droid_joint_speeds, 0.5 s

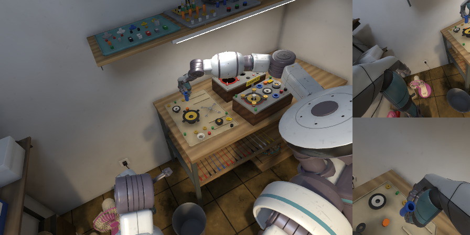R joints 135 39 -96 82 67 -67 56, 961 -210 115, 0 0 -100, 99 -13 0, 30, tips 21 30 153, 34 81 155, 9 81 155. L joints 39 81 40 129 88 -99 33, 513 456 293, 0 0 -100, -100 0 0, 119, tips 21 14 152, 30 -130 154, 6 -130 154. Torso joints 271. Base. Camera 130 503 944, 59 -42 -69, -69 -71 -16

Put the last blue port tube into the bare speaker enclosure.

[0.19, 0.21, 0.03, 0.17, 0.08, -0.22, 0.04, 0.87, 0.000, 0.003, -0.002, 0.000, 0.000, 0.000, 0.000, 0.000, 0.000, 0.00, 0.01, 0.00, 0.00, 0.01, 0.00, 0.00, 0.00, 0.000, 0.000, 0.000, 0.000, 0.000, 0.000, 0.000, 0.000, 0.000, -0.004, 0.000, 0.000, 0.000]
